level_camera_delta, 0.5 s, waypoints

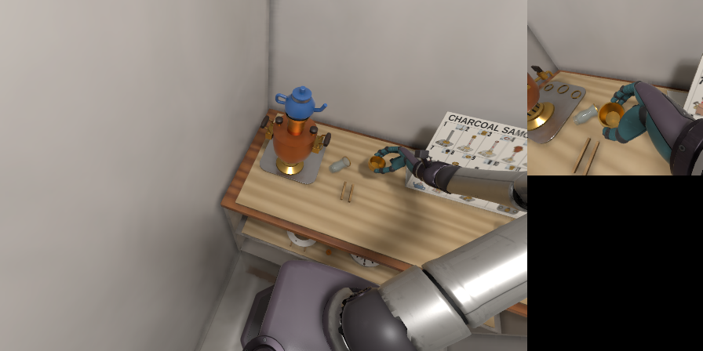R 410 721 485, -63 75 21, 32 1 95, 51, tips 15 12 124, 24 78 125, 6 78 125, -10 43 56, -22 42 51. Base. Camera 857, 0 86 51, 100 0 0

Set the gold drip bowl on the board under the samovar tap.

R341537638499463499486t501517498i499490499m500493498r500500500l501499501
